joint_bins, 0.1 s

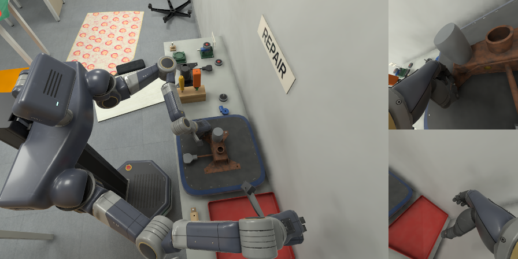R joints 26 102 -32 32 51 -92 -14, 682 -324 375, 0 0 -100, 98 21 0, 88, tips 15 -4 124, 21 99 126, 4 99 125, -12 99 122, -28 99 105. L joints 29 85 -103 101 45 -92 111, 507 136 60, 3 2 -100, -83 -56 -3, 1, tips 17 -33 106, 19 -55 108, 7 -44 70, -10 -41 62, -21 -39 56. Torso joints 504. Base. Camera 460 -374 1039, 0 49 -87, 100 -3 -2

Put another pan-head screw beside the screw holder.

128 128 128 128 128 128 128 234 128 128 128 128 128 128 128 128 128 128 128 128 128 128 128 128 130 131 129 130 126 127 0 128 128 128 128 128 128 128 128 128 128 128 128 128 128 128 128 128 128 128
